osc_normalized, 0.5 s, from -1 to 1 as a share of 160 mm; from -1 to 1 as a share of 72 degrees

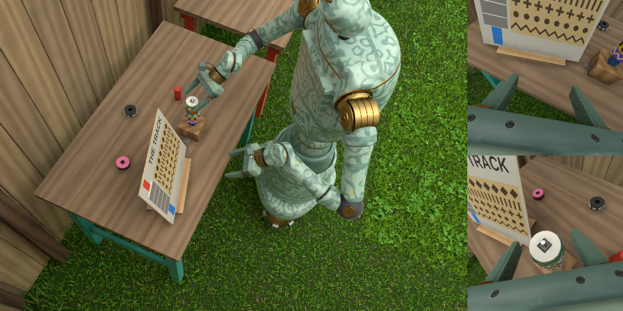R 547 -68 939, 72 25 -64, 32 -95 0, 78. L 444 199 884, 75 -24 -62, -31 -95 -1, 80. Base. Camera 668 823 2171, -17 -45 -88, -98 19 9

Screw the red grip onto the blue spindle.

[-0.148, -0.346, 0.071, -0.017, 0.065, 0.093, -0.01, 0.000, 0.000, 0.000, 0.000, 0.000, 0.000, -0.46, 0.000, 0.000, 0.000]
